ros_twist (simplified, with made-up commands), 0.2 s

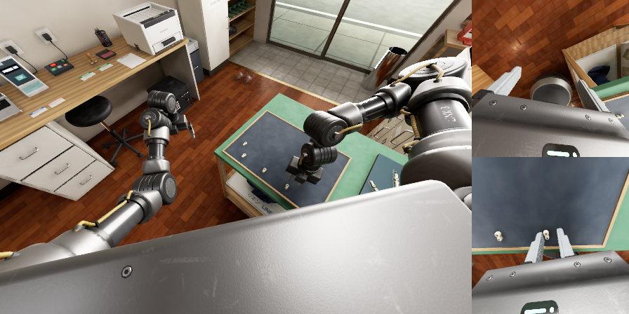R 307 -297 64, 0 0 -100, -66 -75 0, 27. L 614 155 70, 0 0 -100, 0 -100 0, 110. Base. Camera 117 -13 662, 50 -10 -86, -20 -98 0

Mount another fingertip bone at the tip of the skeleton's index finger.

right_twist: {linear: {x: -0.013, y: 0.070, z: -0.076}, angular: {x: 0.01, y: -0.02, z: -0.12}}
right_gripper: {position: 0.027}
left_twist: {linear: {x: 0.000, y: 0.000, z: 0.000}, angular: {x: 0.00, y: 0.00, z: 0.00}}
left_gripper: {position: 0.110}
cmd_vel: {linear: {x: 0.000, y: 0.000}, angular: {z: 0.00}}
